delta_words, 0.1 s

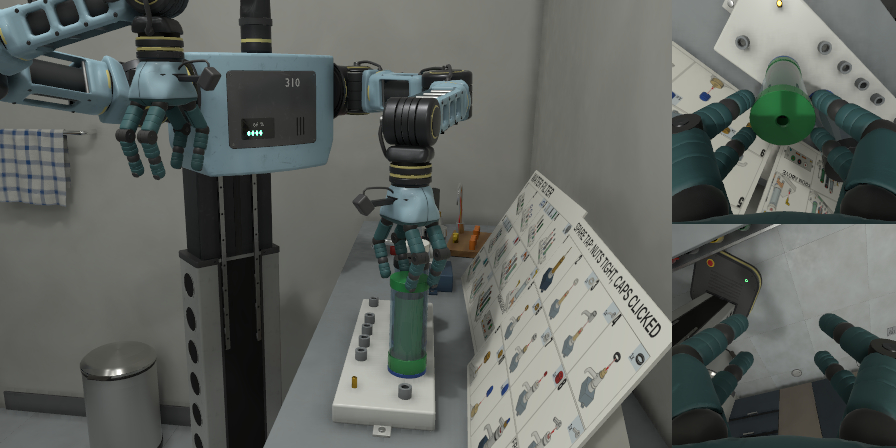R -227 115 789, 0 100 0, -46 0 -89, 56, tips 19 -36 131, 19 36 131, -19 36 131, -19 -36 131. L 106 280 818, 1 100 0, -49 0 87, 45, tips 19 30 130, 19 -31 130, -19 -34 131, -19 33 131. Base. Camera 464, 0 24 97, 100 0 0

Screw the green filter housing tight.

R right 0 open 1t500500500i500501500m500500500r500499500 L right 5 up 38 away 13 ccw 5 open 11t500506501i500495500m500496500r500504500 B500500500
